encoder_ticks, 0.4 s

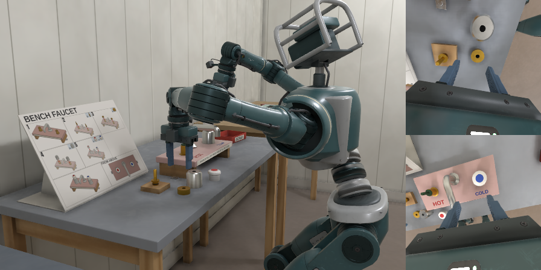R joints 117 35 -83 104 -77 102 -107, 431 -122 243, 26 -1 -97, -3 -100 0, 59. L joints 124 58 -117 115 -73 86 134, 401 259 96, 0 0 -100, -99 15 0, 60. Torso joints 255. Base. Camera -166 1305 434, 41 -89 -20, -91 -42 0
3382,2448,1106,3235,1176,3204,829,59,3457,2713,721,3359,1216,3021,3568,60,255,0,0,2048

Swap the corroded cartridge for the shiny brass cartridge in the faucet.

3376,2269,1078,3093,1152,3165,856,35,3431,2608,724,3152,1251,3031,3459,60,254,0,0,2048
